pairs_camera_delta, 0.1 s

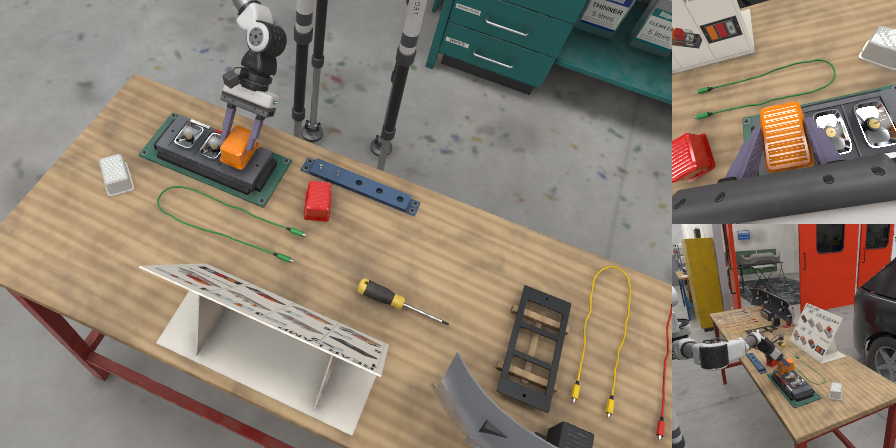R -216 -185 1253, -32 89 32, -91 -38 14, 51. Base. Camera 1106, 8 -51 -86

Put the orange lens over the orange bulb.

position x=-1 y=+2 z=+4 rotation rx=+0.1 ry=+0.1 rz=+0.0 grip=-3
